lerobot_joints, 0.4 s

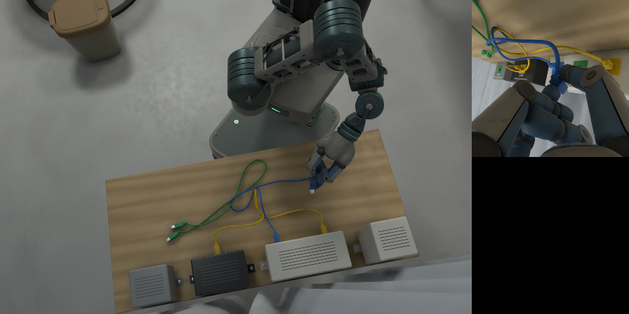R joints -11 -114 38 123 58 43 39, 304 303 119, 80 -6 -59, 37 83 42, 0, tips 0 22 127, 27 0 164, 0 -18 95, 3 0 148. Torso joints 563. Base. Camera 632 345 1211, -23 -23 -95, -59 81 -5
{"j1.pos": -11.4, "j2.pos": -114.4, "j3.pos": 38.0, "j4.pos": 122.6, "j5.pos": 57.9, "j6.pos": 43.4, "j7.pos": 38.5, "grip.pos": 0, "thumb_x.pos": 0.0, "thumb_y.pos": 21.8, "thumb_z.pos": 127.3, "index_x.pos": 27.1, "index_y.pos": 0.0, "index_z.pos": 163.5, "middle_x.pos": 0.0, "middle_y.pos": -18.4, "middle_z.pos": 95.3, "ring_x.pos": 3.2, "ring_y.pos": 0.0, "ring_z.pos": 148.0, "t1.pos": 563.5, "forward.pos": 0.0, "left.pos": 0.0, "turn_left.pos": 0.0}

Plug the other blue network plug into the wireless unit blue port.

{"j1.pos": -31.9, "j2.pos": -97.2, "j3.pos": 44.7, "j4.pos": 109.6, "j5.pos": 64.6, "j6.pos": 47.7, "j7.pos": 13.8, "grip.pos": 0, "thumb_x.pos": 0.0, "thumb_y.pos": 28.8, "thumb_z.pos": 120.3, "index_x.pos": 19.3, "index_y.pos": 0.0, "index_z.pos": 161.6, "middle_x.pos": 0.0, "middle_y.pos": -23.4, "middle_z.pos": 96.0, "ring_x.pos": 10.8, "ring_y.pos": 0.0, "ring_z.pos": 142.6, "t1.pos": 563.4, "forward.pos": 0.0, "left.pos": 0.0, "turn_left.pos": 0.0}
